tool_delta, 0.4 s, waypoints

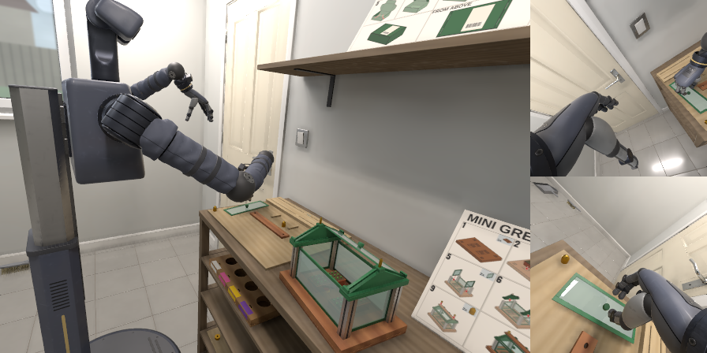R -49 416 1149, 4 100 3, -60 0 80, 26, tips 15 26 124, 23 68 125, 7 67 126, -10 40 66, -21 39 59. L -297 96 1270, 0 100 0, -79 0 -61, 96, tips 15 12 123, 21 -106 124, 4 -106 125, -13 -107 122, -28 -104 102. Base. Camera 484, 2 26 96, 100 -8 0

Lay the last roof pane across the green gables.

R502497535500501500501t500499499m500500500r500500500l501500500 L501500500 B500500500
